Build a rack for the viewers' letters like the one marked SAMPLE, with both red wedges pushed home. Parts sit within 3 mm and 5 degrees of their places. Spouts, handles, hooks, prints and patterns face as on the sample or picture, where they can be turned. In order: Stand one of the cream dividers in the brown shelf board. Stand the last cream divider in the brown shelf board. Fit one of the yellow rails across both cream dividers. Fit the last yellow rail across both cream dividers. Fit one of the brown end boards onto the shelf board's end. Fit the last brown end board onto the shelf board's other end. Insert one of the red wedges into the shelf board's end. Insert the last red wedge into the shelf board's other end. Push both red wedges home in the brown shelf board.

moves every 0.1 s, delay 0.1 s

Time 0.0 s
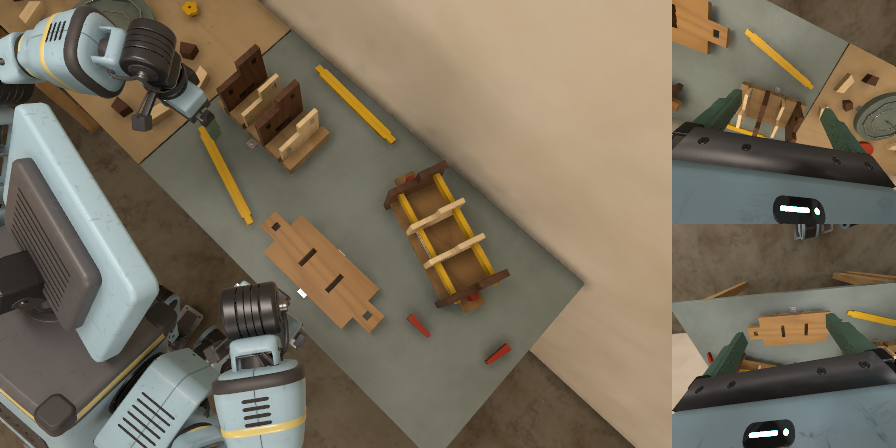C576 R471710263501600501419500559110e478666185 L429708355499600500419499559110e356674358

hold
R500497500 L500497500e501502502
R500491500e497491499 L500490499e504504505
R499483499e496483498 L499482499e506501505
R499476499501500499500e495477498 L499475499501500499500e507495503
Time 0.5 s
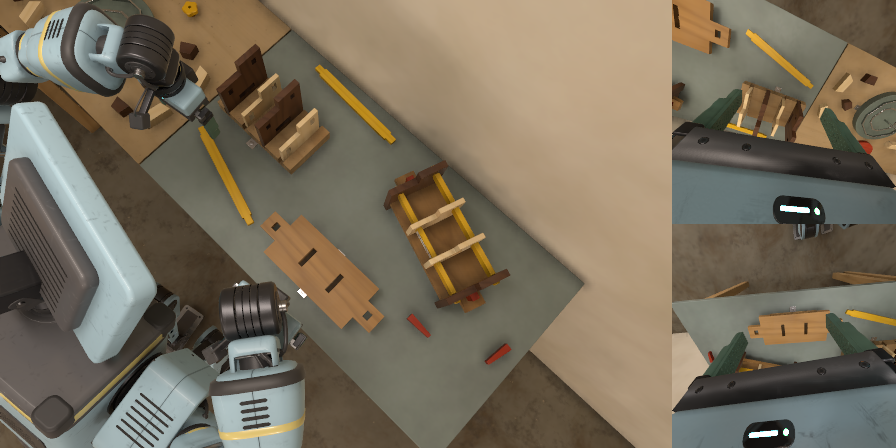C576 R471706262501600501419500559110e477663185 L429703355499600500419500559110e357675359

R499473499e494474498 L500472499e506490500
R500476500e495475499 L500475499e505487498
R500480500e497477499 L500480500e503487498
R500480500e497476499 L500480500e503485497
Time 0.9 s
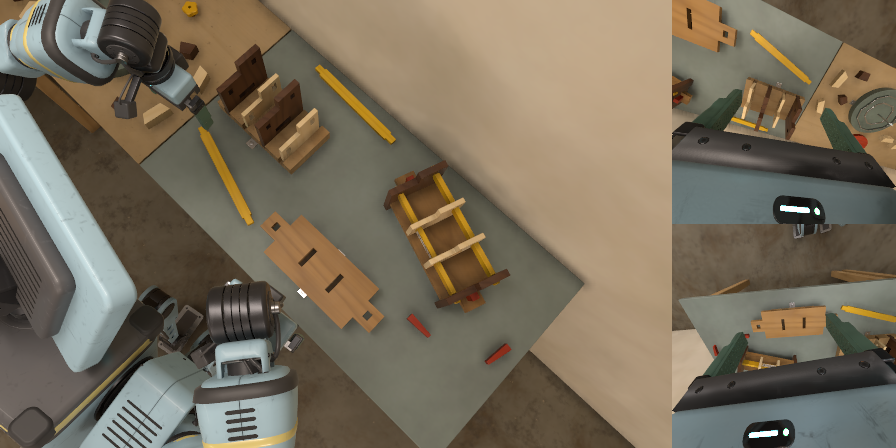C576 R471695262502600502419500559110e475652184 L429692355500600501419500558110e359670359

R500479500e496475498 L500480500e502484497
R500478500e496474499 L500479500e502484496
R500481500e497474500 L500481500e503485495
R501487501e498475500 L501487501e501486496
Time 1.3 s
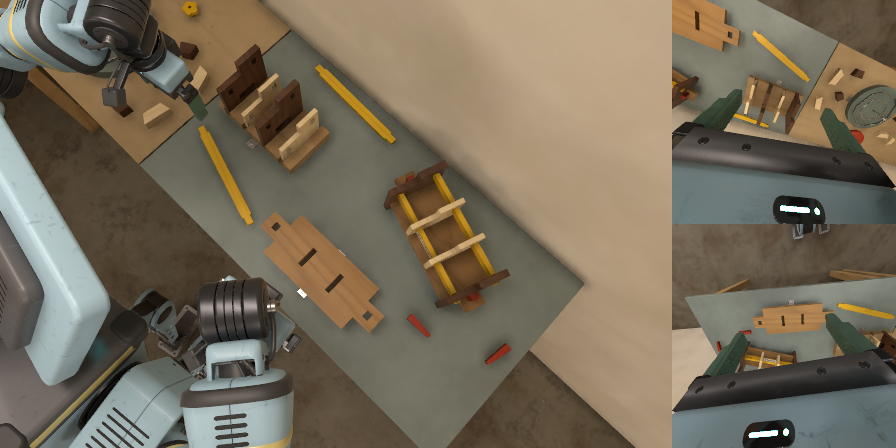C576 R471687262502600502419500559110e474644184 L429684355500600501419500559110e360665357

R502496502499500501500e501483502 L502498502499500501500e500493498
L501504502
hold
L500498500
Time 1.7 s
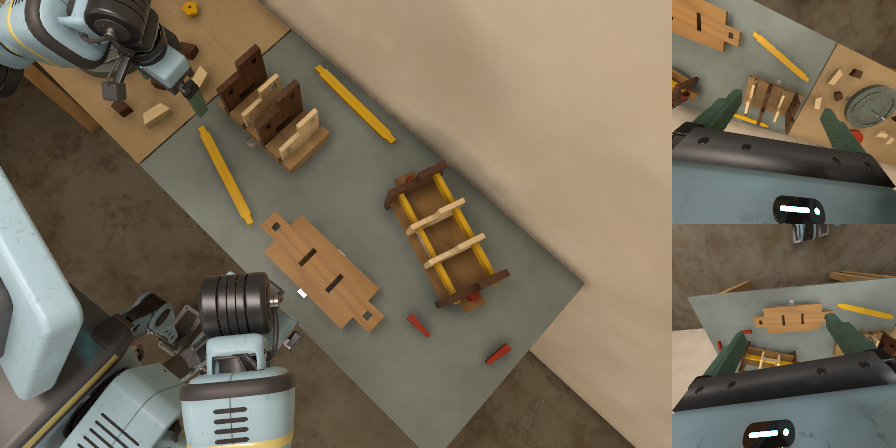C576 R471686263501600500419500559110e474636185 L429684356499600499419499559110e360661357

hold
hold
B504497495
B513491485
